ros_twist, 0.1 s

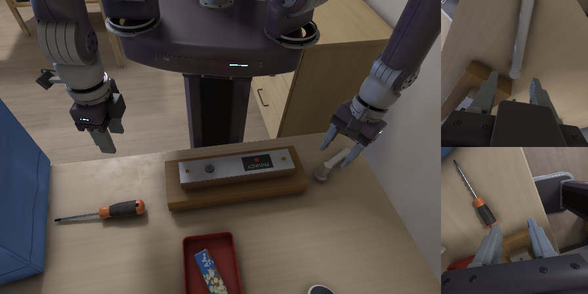R 337 -180 164, -1 0 -100, -100 0 1, 43. L 264 323 85, 15 -17 -97, 71 71 -1, 54. Base. Camera 694 69 621, -62 -4 -79, -9 100 2

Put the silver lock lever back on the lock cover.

right_twist: {linear: {x: 0.000, y: 0.000, z: 0.000}, angular: {x: 0.00, y: 0.00, z: 0.00}}
right_gripper: {position: 0.043}
left_twist: {linear: {x: 0.007, y: -0.013, z: -0.069}, angular: {x: 0.00, y: 0.01, z: 0.09}}
left_gripper: {position: 0.054}
cmd_vel: {linear: {x: 0.000, y: 0.000}, angular: {z: 0.00}}
